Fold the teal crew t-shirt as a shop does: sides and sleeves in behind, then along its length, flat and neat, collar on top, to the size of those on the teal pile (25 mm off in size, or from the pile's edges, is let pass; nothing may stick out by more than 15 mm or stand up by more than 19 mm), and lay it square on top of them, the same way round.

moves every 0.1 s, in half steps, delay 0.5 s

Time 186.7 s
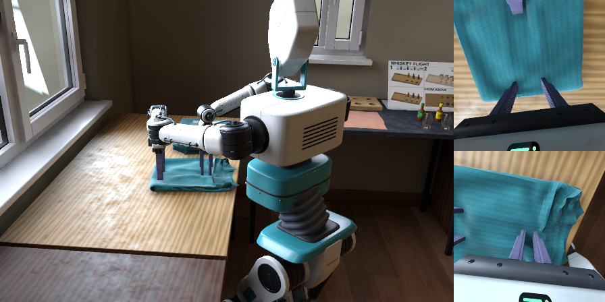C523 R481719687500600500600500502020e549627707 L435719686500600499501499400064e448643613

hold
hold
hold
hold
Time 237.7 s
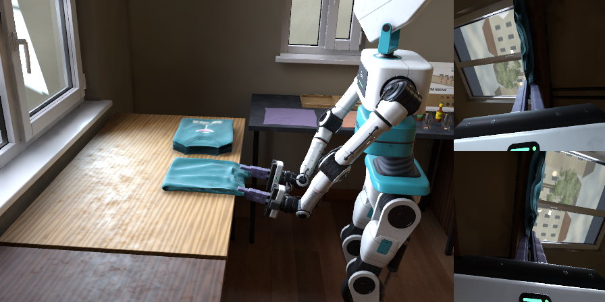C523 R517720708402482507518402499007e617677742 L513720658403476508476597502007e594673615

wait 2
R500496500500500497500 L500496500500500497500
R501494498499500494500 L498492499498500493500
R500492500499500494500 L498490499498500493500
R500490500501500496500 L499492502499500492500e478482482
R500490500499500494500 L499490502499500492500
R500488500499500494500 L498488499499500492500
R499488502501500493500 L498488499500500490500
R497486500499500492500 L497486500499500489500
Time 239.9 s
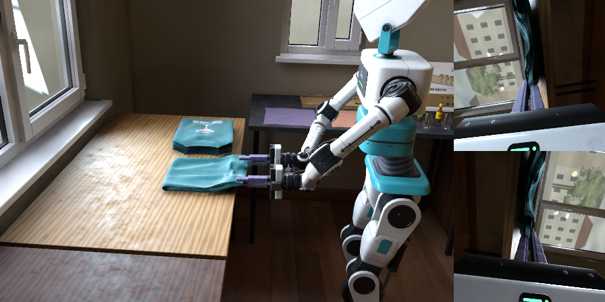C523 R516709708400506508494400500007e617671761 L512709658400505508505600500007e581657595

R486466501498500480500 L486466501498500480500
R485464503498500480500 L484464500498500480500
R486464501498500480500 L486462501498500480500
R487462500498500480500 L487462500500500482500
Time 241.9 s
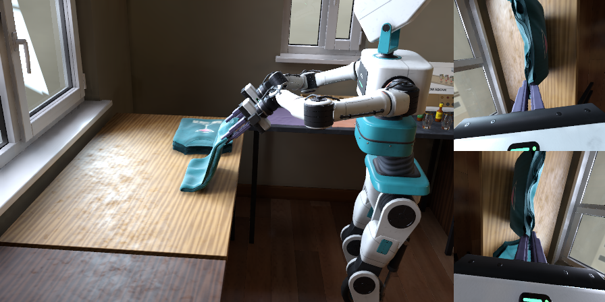C523 R502667709428569506431428505007e592638765 L499667659428569505569572494007e569614584

R498458499500500487500 L500460500499500486500e499468514
R500462500500500487500 L500460500499500489500
R500462500499500489500 L500462500499500489500
R500464500499502489500 L500464500499500489500
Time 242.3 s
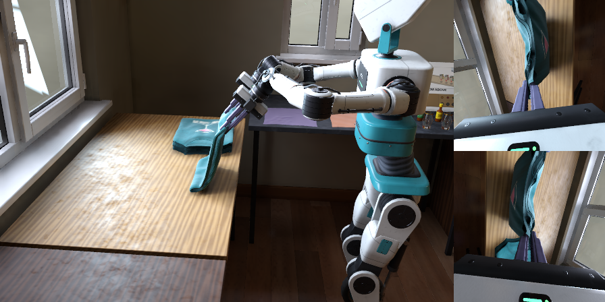C523 R502658709437578505423437506007e588630762 L498658659437577505577564494007e568608586

R500466500499502489500 L500466500499500489500
R500468500499500492500 L500468500499500492500
R502470501499500492500 L500470500499498492500
R503472503499500492500 L503472500499498492500
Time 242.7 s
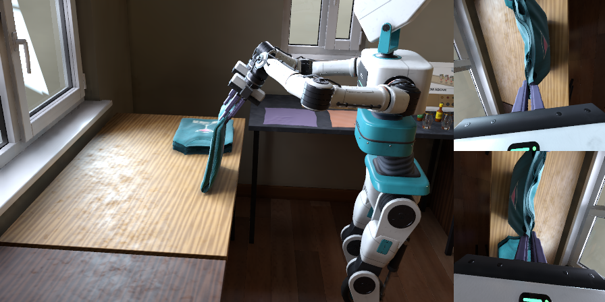C523 R501649709445584505417445506007e584622757 L497649659445583504583555493007e568601589

R504474498498500493500 L503474500498500493500
R506476499501500493500 L506476499499500494500
R508476499501500493500 L508478499499500494500
R510478498499500494500 L511480499501500493500
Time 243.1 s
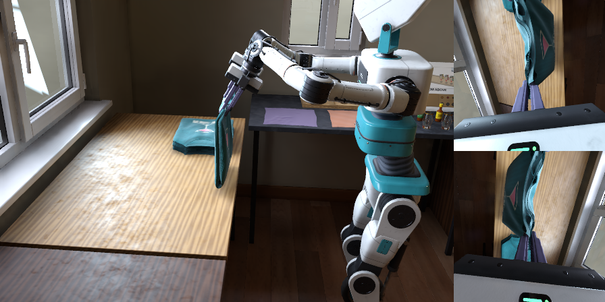C523 R501641709452588504413452507007e582615753 L497641659452588504587548493007e567597593

R510480500499500494500 L511480499499500492500
R510482500499500494500 L510480500
R511482499499500494500 L511482499498500496500
R513484497499500494500 L511484499499500494500
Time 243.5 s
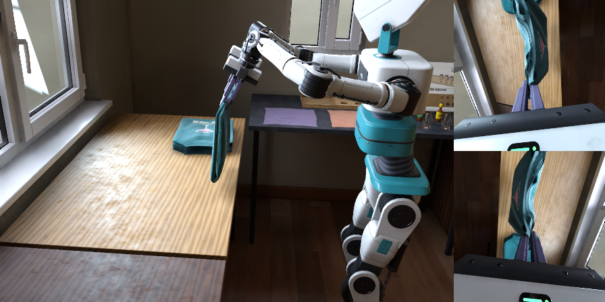C523 R502635709458591504410458507007e581610749 L498635659457590503590543493007e567594597

R511486499 L511486499499500494500
R510486500500500497500 L510488498
R510488500499500494500 L508488499500500497500
R508490499 L508488499501500496500
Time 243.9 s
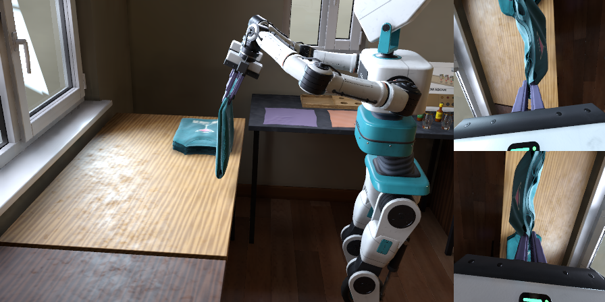C523 R504631709462592503408462507007e581606747 L501631659461592503592539493007e567592598

R506494499 L506494499500500497500
hold
hold
hold
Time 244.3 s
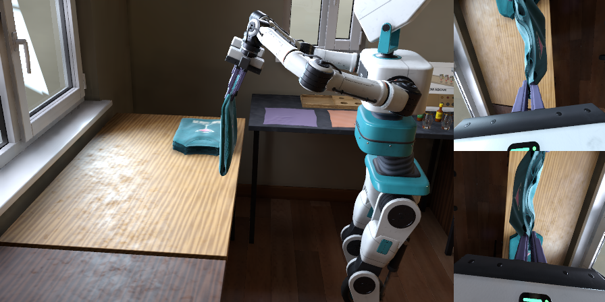C523 R507628709464593503407464507007e581604747 L503628659464593502593536492007e568590599

hold
hold
hold
hold
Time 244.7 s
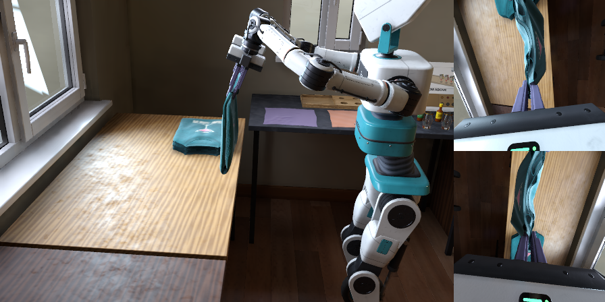C523 R508626709466594503406466507007e581603746 L504626659466594502594534492007e568589600

hold
hold
hold
B501500498
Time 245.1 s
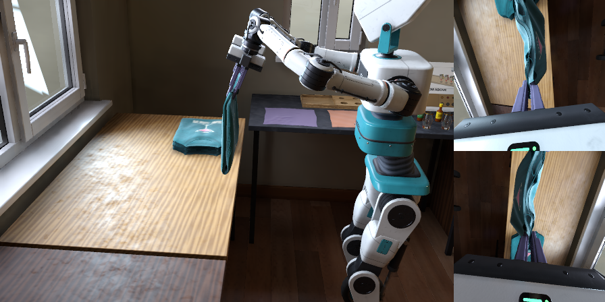C523 R508626709466594503406466507007e581603746 L504626659466594502594534492007e568589600

B502500490
B505500478
R500500503 L500500503 B508500466
L499500504 B510500456
B512499448
R500500503 L502498501 B514499440
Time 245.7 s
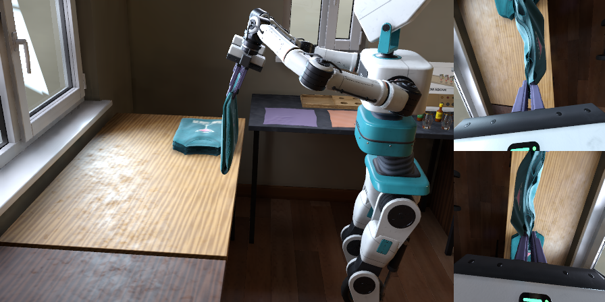C523 R508626709466594503406466507007e581603746 L504626659466594502594534492007e568589600

L502498504 B515499433
R500500503 B516499428
B516499426
B517499425
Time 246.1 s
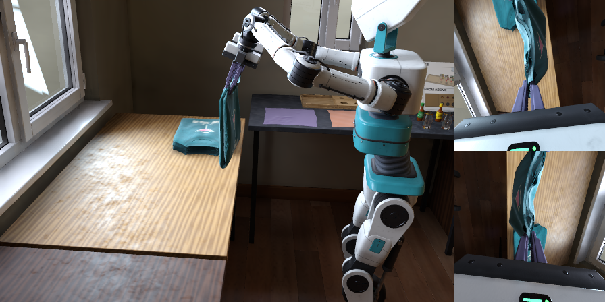C523 R509626724466594506407466517007e586603754 L500626675466594506592534483007e558589610

R503498500 B517499425
L500500500 B516499427
B515499431
R501500498500502500500 B514499437
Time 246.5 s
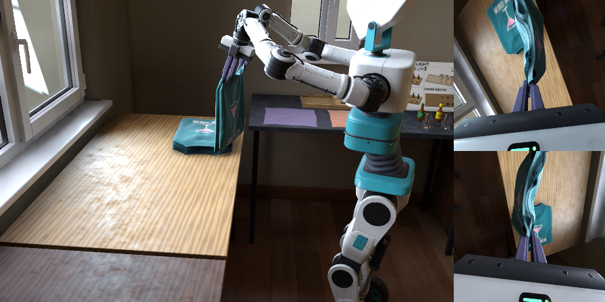C523 R517626756468594513413466535007e598603770 L498626710468594512587534465007e542589635

B513499444
R498500499 B511499453
R498498499 L500500497 B509500463
L498498496 B506500473
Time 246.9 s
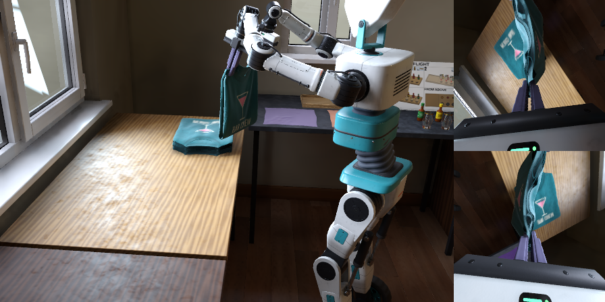C523 R534626789472594520423466554007e616603784 L505626749472594519577534445007e529589665

R498498496 B503500484
R498498496 L498498496 B502500495
B508500500
R498500499 L498500499 B519500500
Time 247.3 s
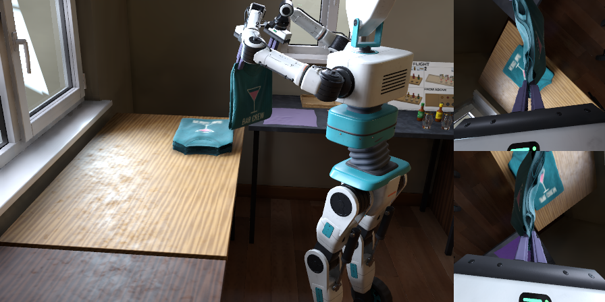C523 R551626812476594524434466568007e631603791 L516626777476594524566534433007e525589690

B531500500
R498506506498500499500 B542500500
B551500499
B557500499
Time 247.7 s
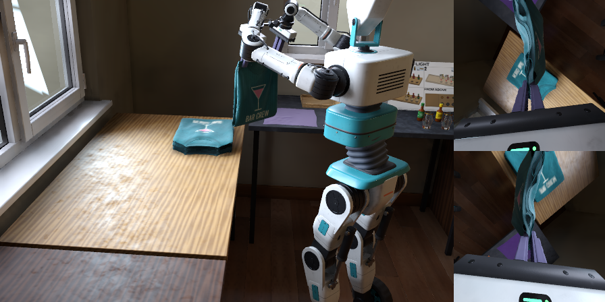C523 R557626817478594525438466571007e635603793 L520626784477594525562534429007e524589698

B561500499
B563500499
B562500500
B559500500
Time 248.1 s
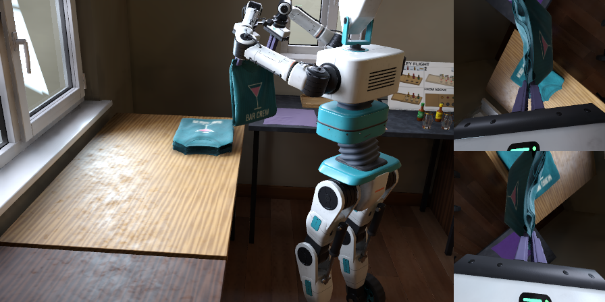C523 R549626827478594526438466571007e627603803 L512626794477594526562534429007e516589707

B554500499
B547500499
B538500500
B528500500
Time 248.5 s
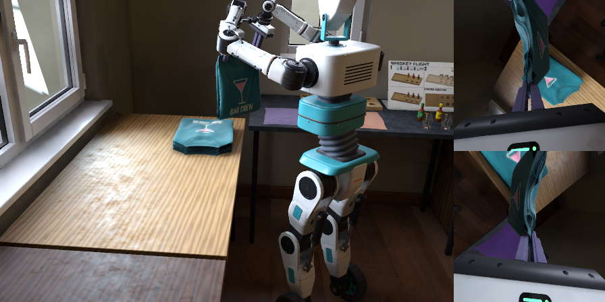C523 R533626849478594525438466571007e611602824 L495626816477594525562534429007e499589729

B516500500
B505500501
R503496497 B501500506
B502500515
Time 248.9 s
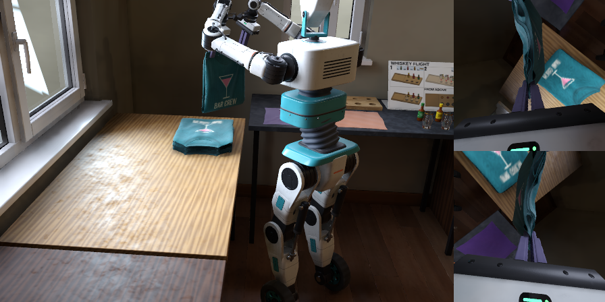C523 R518627868478594525438467571007e596602843 L480626835477594525562534429007e484589748

B504500525
R496502502500500500500 B506500534
R498500499 L497500497 B508500542
B509500550
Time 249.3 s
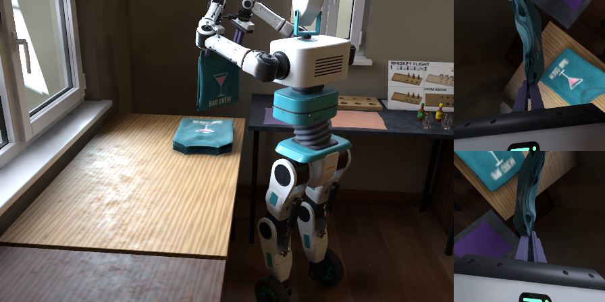C523 R512627875478594525438467571007e591602850 L475626842477594525562534429007e479589755

R498500499 B510501557
B511501563
L500500497 B512501568
R500498497 B513500572
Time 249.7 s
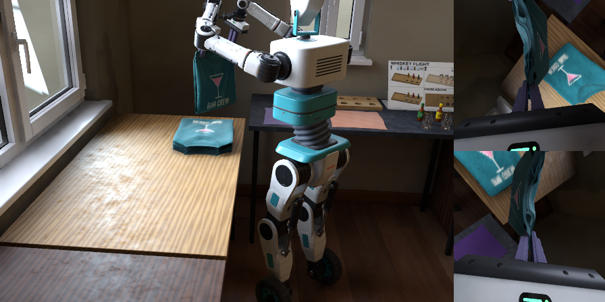C523 R502626869476594524433466566007e582602850 L467626834475594524567534434007e477589747

B513501575
B513501578
L500500497500498500500 B513501579
B513501578
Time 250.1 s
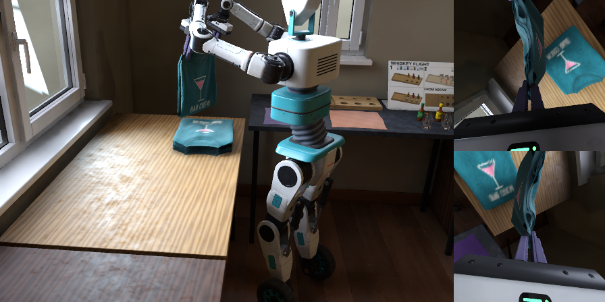C523 R478626854472594519423466554007e560602849 L449626813472594519577534446007e475589730

R500500500 B513501576
B513501574
B512501571
B511501567
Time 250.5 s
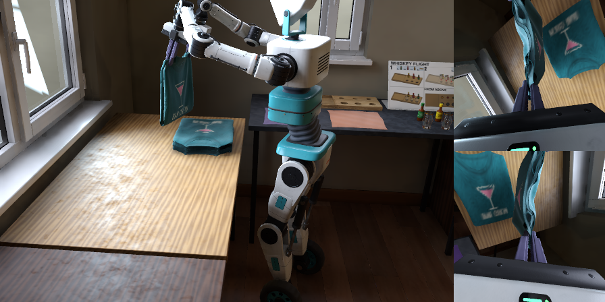C523 R450626828469594512412466534007e531602842 L432626781468594512587534465007e476589706

R502498501 L502498501 B510500561
B510500554
B508500547
B507500539
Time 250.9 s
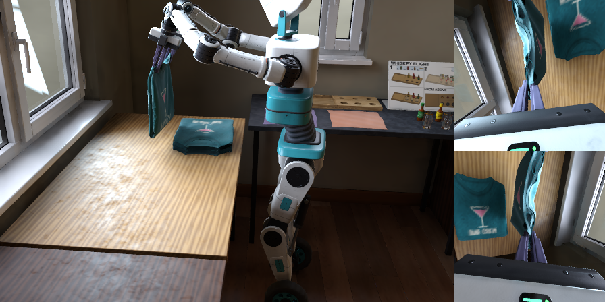C523 R429626794467594505407466513007e504602827 L423626745466594504593534488007e483589682

R502498501 B505500530
L500498503 B504500521
B502500512
R500500503 L499500504
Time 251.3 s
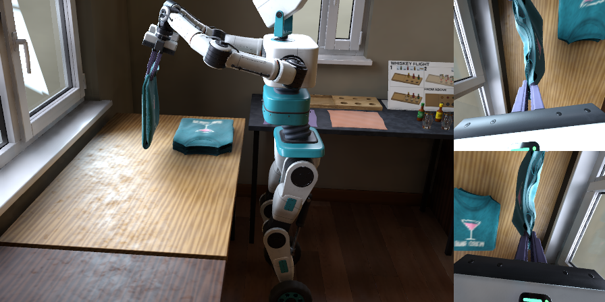C523 R418626765466594498406466494007e486602812 L422626715466594498594534506007e493589665

hold
L502500501500500500500
hold
R500500500
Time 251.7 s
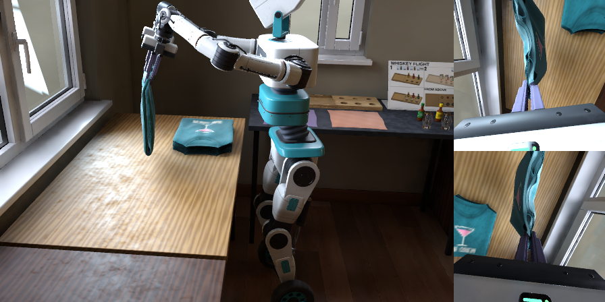C523 R415626749467594495407466485007e478602803 L424626700466594494593534515007e499589658

hold
L500498500
hold
hold
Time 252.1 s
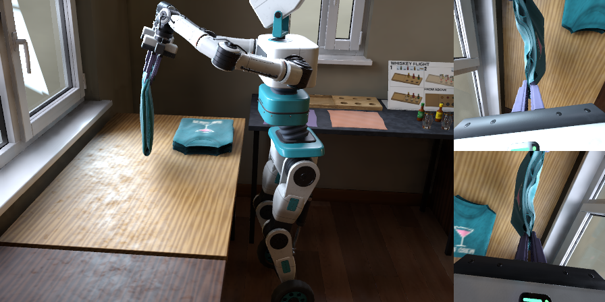C523 R415626749467594494407466485007e477602802 L424626699466594494593534516007e500589658

L500500500
hold
hold
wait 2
R502500507501496498500 L508500506501498498500
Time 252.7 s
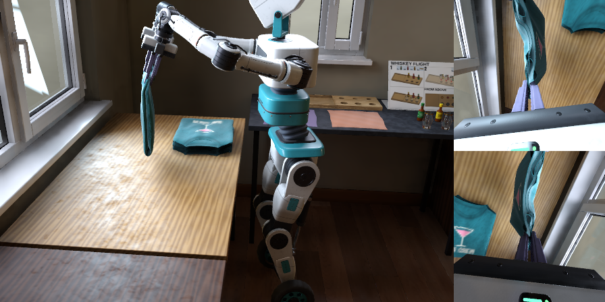C523 R415626749467594494407466484007e477602802 L424626699466594494593534516007e500589658

R504500517501494496500e500494516 L513500513501496496500
R506500521501494496500e501492524 L515500520501494496500
R506500521501494496500e501490521 L516498521502492494500
R506500521501492493500e502490520 L516498521502494494500
R506500521501492493500e500490516 L518500522501494493500
R508500522501494493500e502492517 L520502527501492493500
R509500523502492491500e503490515 L521500525501492493500
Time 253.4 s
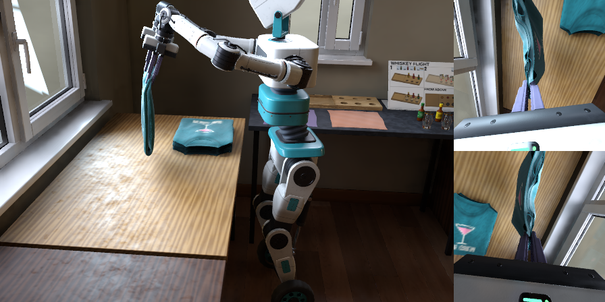C523 R416626751469595494407468482007e477602804 L425626701468595494593532518007e499589658

R508500525504492493500e503490515 L521500528504492493500
R508500525504492493500e503490515 L523500529504492493500
R510500526502490491500e503490515 L524500530502492491500e498488522
R510500526502490491500e503488515 L526500532503490490500e501480521
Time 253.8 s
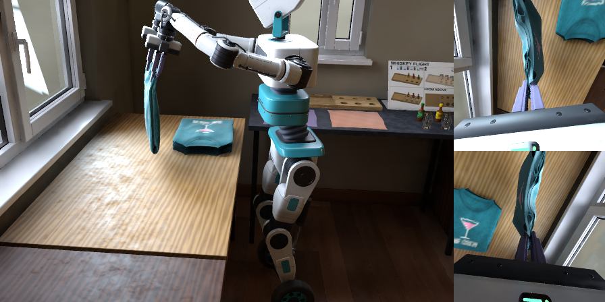C523 R417627755473596493407472477007e477600809 L429626706473596493593528523007e498588662

R510500529503490490500e504486514 L527500533503490490500e499486523
R511500527503490490500e505482512 L526500534503490490500e496494523
R510500529503490490500e507480514 L528500536505488491500e498490522
R511500530506488489500e507480511 L529500537506488489500e502484520
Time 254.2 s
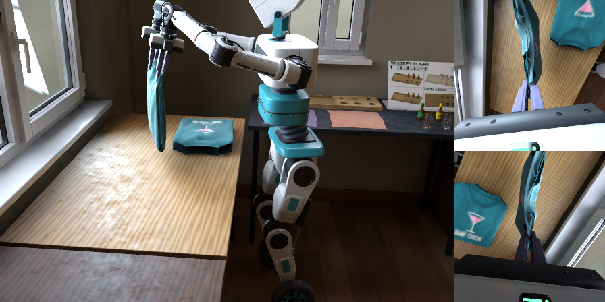C523 R419627761480598494407479470007e478598812 L434627713479598494593522529007e497588666

R511500530506488489500e506480508 L532502540505488488500e501488524
R511500530505488488500e506482508 L532500540505488488500e498496524
R513500531505486488500e505482507 L532500540506488489500e501494521
R513500531506486489500e506482505 L531502541507486488500e502488520
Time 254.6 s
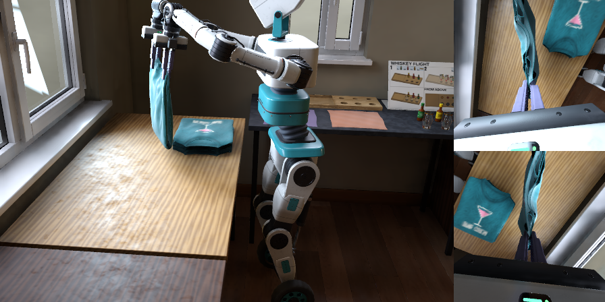C523 R421627767487599494408486463007e479595816 L440627720487599495592514537007e497585671

R513500531507488488500e506482502 L534500544507486488500e501492521
R514502533507486488500e506482499 L535500545507486488500e497500519
R514500533507484488500e505484497 L535502545509486486500e496504517
R514500533510484488500e505486494 L537500546509486486500
